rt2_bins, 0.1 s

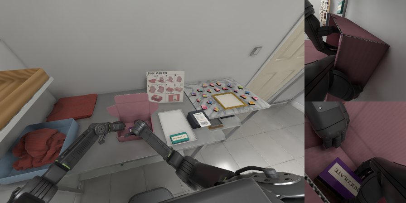R 522 4 867, 4 -3 -100, 99 9 4, 53, tips 13 6 104, 17 72 105, 4 72 105, -11 72 102, -24 69 92. L 558 129 860, 53 4 -85, 0 100 5, 4, tips 14 -31 103, 18 -48 104, 4 -49 104, -10 -49 102, -23 -48 92. Base. Camera 133 -16 1521, 69 -15 -71, -21 -98 0

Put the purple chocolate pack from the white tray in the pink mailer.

0 128 128 128 128 128 128 135 128 119 130 128 133 129 128 131 129 128 130 128 128 128 128 128 128 128 128 128 128 255 128 128 128 128 128 128 128 128 128 128 128 128 128 128 128 128 128 128
